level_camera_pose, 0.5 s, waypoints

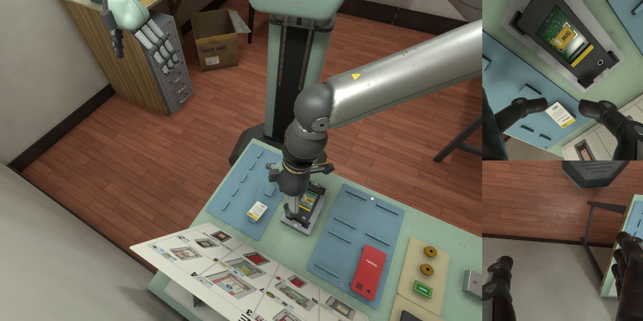R -258 374 554, 0 100 0, 93 0 -36, 126, tips 0 -75 145, 23 74 147, 0 74 147, -23 74 147. L 83 607 272, -8 99 -8, 13 -6 -99, 34, tips 0 28 129, 23 -99 132, 0 -25 130, -23 -101 130. Base. Camera 660, -4 84 54, 100 5 0
R435594389500600500593500464126t500500500i500500500m500500500r500500500 L521652318492599492513494401034t500500500i500500500m500500500r500500500 B500500500

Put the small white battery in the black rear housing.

L508653316484597484568499427035t500499500i500497497m500499501r500499499
